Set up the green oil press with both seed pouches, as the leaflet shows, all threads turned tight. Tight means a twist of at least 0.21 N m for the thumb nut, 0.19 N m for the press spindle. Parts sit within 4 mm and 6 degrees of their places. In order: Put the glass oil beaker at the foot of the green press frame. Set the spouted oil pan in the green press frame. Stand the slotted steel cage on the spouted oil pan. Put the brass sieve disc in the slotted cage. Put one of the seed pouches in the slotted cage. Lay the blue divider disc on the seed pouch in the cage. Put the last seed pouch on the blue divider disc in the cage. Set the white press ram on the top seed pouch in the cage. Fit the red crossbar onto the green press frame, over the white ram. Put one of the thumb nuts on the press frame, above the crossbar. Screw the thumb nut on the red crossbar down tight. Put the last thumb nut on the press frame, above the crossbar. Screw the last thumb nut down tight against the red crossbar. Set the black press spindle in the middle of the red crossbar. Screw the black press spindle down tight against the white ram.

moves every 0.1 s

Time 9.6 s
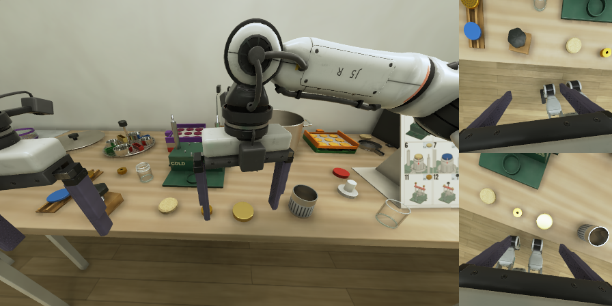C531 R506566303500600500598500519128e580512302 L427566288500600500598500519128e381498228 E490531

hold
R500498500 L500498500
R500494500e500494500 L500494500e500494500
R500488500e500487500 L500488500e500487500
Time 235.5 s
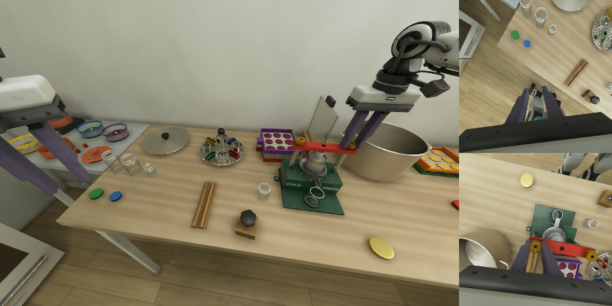C541 R595576345500600500402500518028e617516273 L425559293500600500581500558036e370519249 E500541

R500500500500551500500
R500500500500551500500
R500500500500552500500
R500500500500552500500
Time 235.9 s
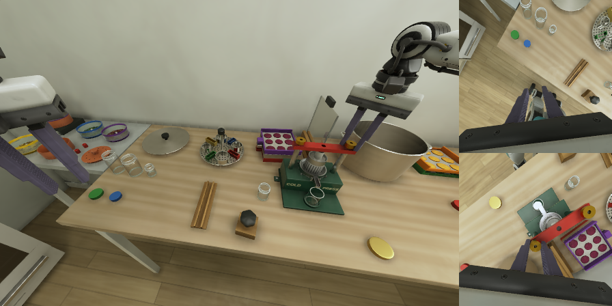C541 R595576345500600500435500576028e617515273 L425559293500600500581500558036e370519249 E500541

R500500500500551500500e498495500
R500500500500551500500
R500500500500552500500
R500500500500552500500
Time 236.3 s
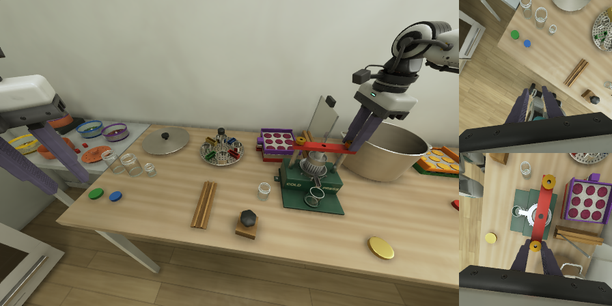C541 R595576345500600500518500598028e616513273 L425559293500600500581500558036e370519249 E500541

R500500500500551500500e498494499
R500500500500551500500
R500500500500548500510
R500500500500531500509
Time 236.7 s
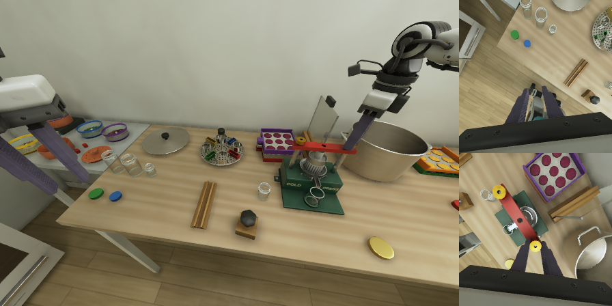C541 R595576345500600500578500562028e615511272 L425559293500600500581500558036e370519249 E500541

R500500500500512500500
hold
hold
hold
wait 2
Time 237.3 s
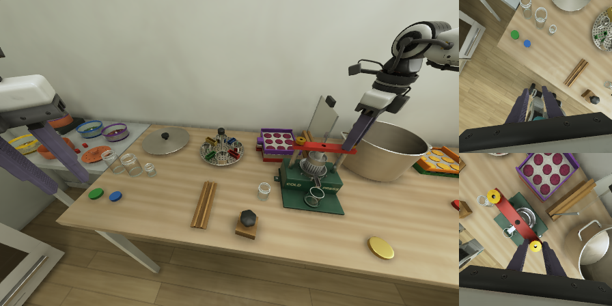C541 R595576345500600500581500558037e615511272 L425559293500600500581500558036e370519249 E500541

R500500500500478500500
R500500500500456500500
R500501500500449500500
R500501500500449500500e501502500
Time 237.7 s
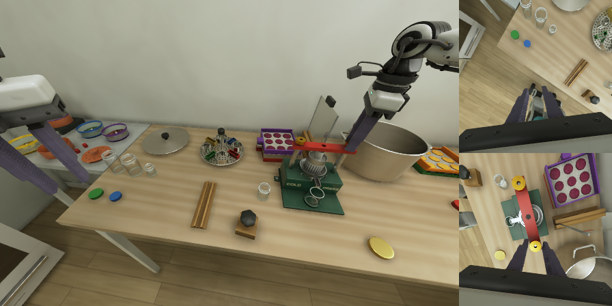C541 R594576345500600500550500587037e616513273 L425559293500600500581500558036e370519249 E500541

R500500500500448500500
R500499500500448500500
R500500500500449500500
R500500500500449500500
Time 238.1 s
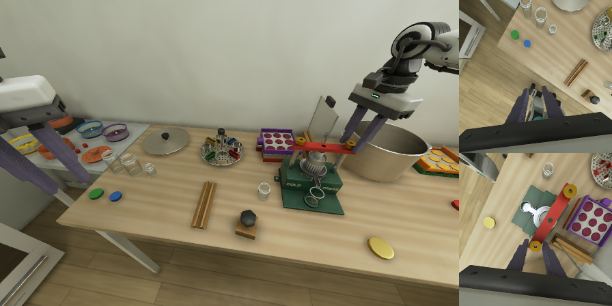C541 R595576345500600500465500594037e616514273 L425559293500600500581500558036e370519249 E500541

R500500500500448500500
R500500500500448500500e500501500
R500500500500449500500
R500500500501449500500
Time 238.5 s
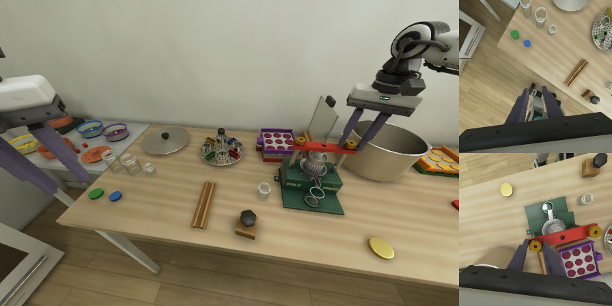C541 R594576345500600499409500541037e616515273 L425559293500600500581500558036e370519249 E500541

R501501500500448500500
R500500500500448500500
R500500501500449500500e500500500
R500500500500449500500
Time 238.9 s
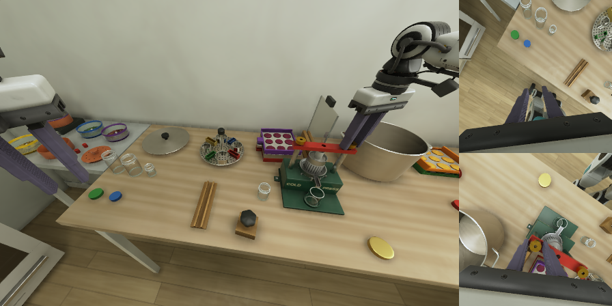C541 R595577345500600500407500464037e617517273 L425559293500600500581500558036e370519249 E500541

R500499500500448500500
R500500500500448500500
R500500500500449500500
R500500500500451500500
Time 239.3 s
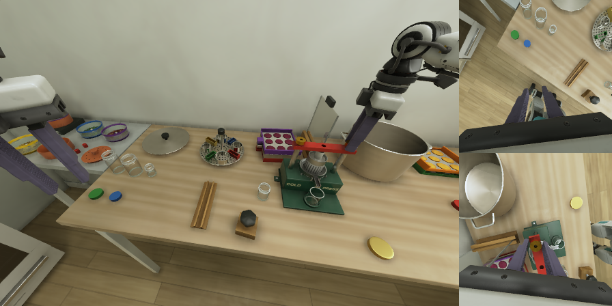C541 R595576345500600500451500413037e617518273 L425559293500600500581500558036e370519249 E500541

R500501500500463500500
R500500500500476500500
R500500500499482500500e498497501
R500500500499483500500
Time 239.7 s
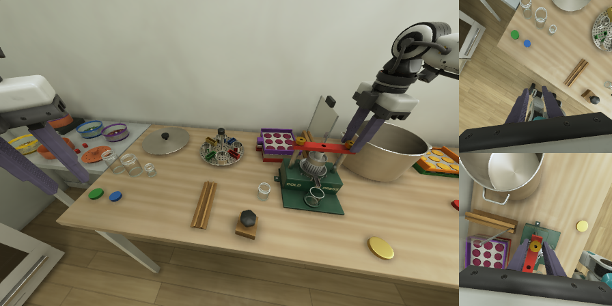C541 R595577345500600500503500400037e617519274 L425559293500600500581500558036e370519249 E500541

R500500500500483500500
R500500500500481500500
R500500500500469500500
R500500500500456500500
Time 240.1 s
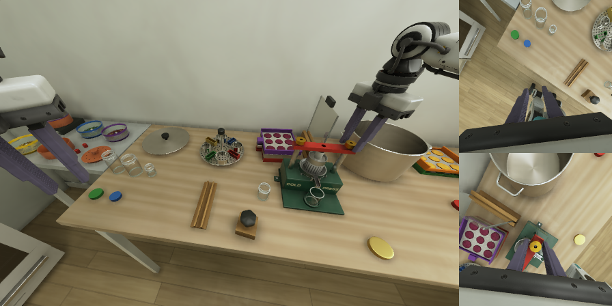C541 R595576345500600500537500407037e617519274 L425559293500600500581500558036e370519249 E500541

R500500500500450500500
R500500500500452500500
R500500500500470500500
hold
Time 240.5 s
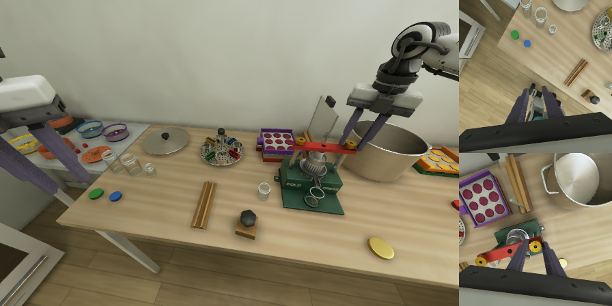C541 R595576345500600500584500446037e618521274 L425559293500600500581500558036e370519249 E500541

R500500500500499500500
R500500500500500500483
hold
hold
